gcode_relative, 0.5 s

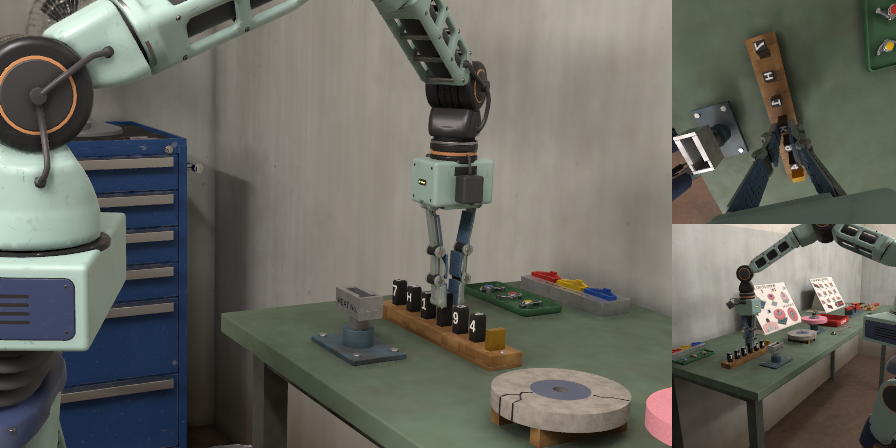R 508 385 920, 0 -1 -100, 91 42 0, 15. Base. Camera 257 -1061 1287, 6 98 -19, 100 -6 3

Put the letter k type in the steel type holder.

G91 G1 X-41.0 Y-12.7 Z83.4 A0.0 B0.0 C0.0 S0.3
